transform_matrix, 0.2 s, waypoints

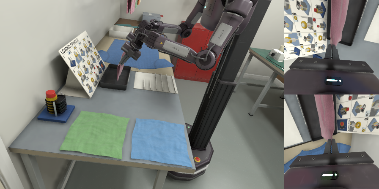R 582 -111 176, 53 0 -85, 85 -1 53, 2. L 585 112 176, 53 0 -85, -85 0 -53, 2. Base. Camera 478 1091 606, -4 -84 -55, -99 -4 12
right matrix: 0.007 0.846 0.532 0.582 1.000 -0.008 -0.002 -0.111 0.003 0.532 -0.846 0.176; gripper: 0.002
left matrix: -0.002 -0.848 0.529 0.585 -1.000 0.002 -0.001 0.112 0.000 -0.529 -0.848 0.176; gripper: 0.002
base: 0.000 0.000 0.000

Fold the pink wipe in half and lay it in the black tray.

right matrix: 0.008 0.846 0.533 0.582 1.000 -0.006 -0.005 -0.108 -0.001 0.533 -0.846 0.176; gripper: 0.004
left matrix: -0.003 -0.848 0.529 0.585 -1.000 0.001 -0.003 0.115 0.002 -0.529 -0.848 0.175; gripper: 0.000
base: 0.000 0.001 0.000
